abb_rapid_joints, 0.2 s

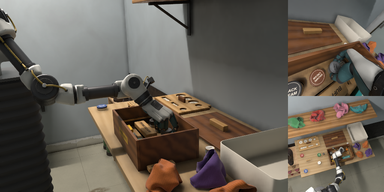R joints 20 34 66 6 -58 63, 509 -577 46, 19 9 -98, 44 -90 0, 37, tips 15 20 124, 24 72 126, 7 72 125, -10 43 56, -22 41 51. Torso joints 378. Base. Camera -71 -1401 476, 49 83 -27, 85 -52 -6
MoveAbsJ [20.1,33.9,66.5,6.4,-58.4,62.8], vmax, fine, tool0;
g_MoveTo 37.1;
Set_thumb [15.1,20.0,124.3];
Set_index [23.7,72.0,125.6];
Set_middle [6.7,72.3,124.9];
Set_ring [-10.5,42.6,55.9];
Set_little [-22.1,41.5,50.8];
Set_torso [378.3];
Set_base [0.0,0.0,0.0];

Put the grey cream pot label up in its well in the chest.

MoveAbsJ [20.0,33.8,66.3,6.2,-58.1,62.9], vmax, fine, tool0;
g_MoveTo 22.3;
Set_thumb [15.6,27.5,123.3];
Set_index [23.2,68.0,125.1];
Set_middle [6.2,68.8,124.4];
Set_ring [-10.7,42.8,55.8];
Set_little [-21.6,41.5,51.1];
Set_base [0.1,-0.1,0.0];
